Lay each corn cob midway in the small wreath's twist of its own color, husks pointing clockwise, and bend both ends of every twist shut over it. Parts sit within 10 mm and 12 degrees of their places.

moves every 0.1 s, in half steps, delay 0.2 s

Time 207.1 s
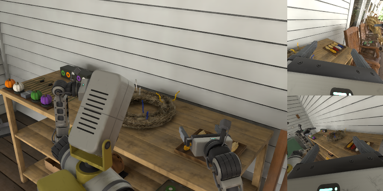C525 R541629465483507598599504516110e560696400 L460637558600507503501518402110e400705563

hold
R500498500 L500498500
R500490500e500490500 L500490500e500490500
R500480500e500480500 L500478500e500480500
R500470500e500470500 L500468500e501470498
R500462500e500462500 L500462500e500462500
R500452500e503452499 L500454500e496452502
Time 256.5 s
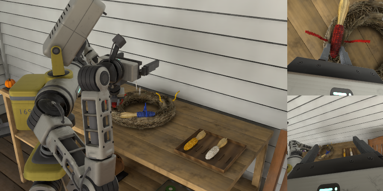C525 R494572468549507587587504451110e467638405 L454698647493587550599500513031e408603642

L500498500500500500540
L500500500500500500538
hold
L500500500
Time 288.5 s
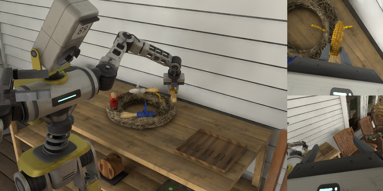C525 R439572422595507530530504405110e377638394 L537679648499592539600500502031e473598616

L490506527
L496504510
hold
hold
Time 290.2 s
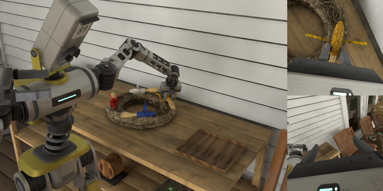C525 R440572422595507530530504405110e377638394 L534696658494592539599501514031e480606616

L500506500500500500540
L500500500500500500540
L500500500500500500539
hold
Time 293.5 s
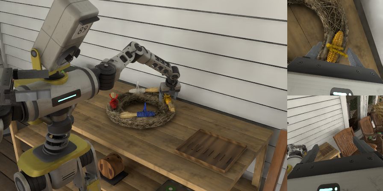C525 R440572422595507530530504405110e377638394 L532699664490592538597500524080e484610615

L503444483
L503424476
L496416465500500500508
L484420450e448450503
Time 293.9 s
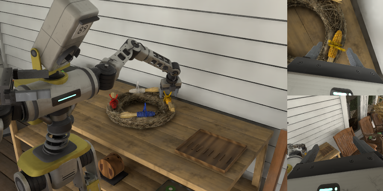C525 R440572422595507530530504405110e377638394 L533688661490592538597500524080e479604616

L470436439498500499521e444454503
L460454432e444454498
L460470437500500500505e453464496
L468482449e463480498
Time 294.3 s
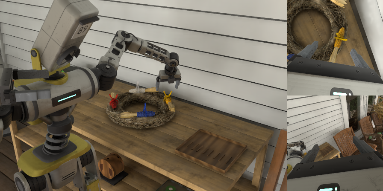C525 R440572422595507530530504405110e377638394 L529675651491592538597500524105e471596616

L479490470e479488499
L491496487
hold
L500500500
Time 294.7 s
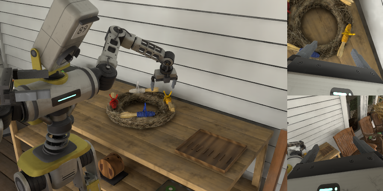C525 R439572422595507530530504405110e377638394 L523671642491592539597500524110e463590616

hold
hold
hold
hold
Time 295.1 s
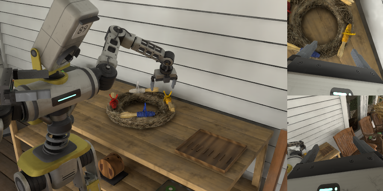C525 R439572422595507530530504405110e377638394 L523671642491592538597500524110e462590616

hold
hold
hold
hold
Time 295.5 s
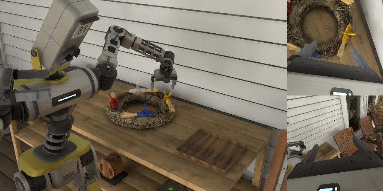C525 R440572422595507530530504405110e377638394 L523671642491592538597500524110e462590616

done
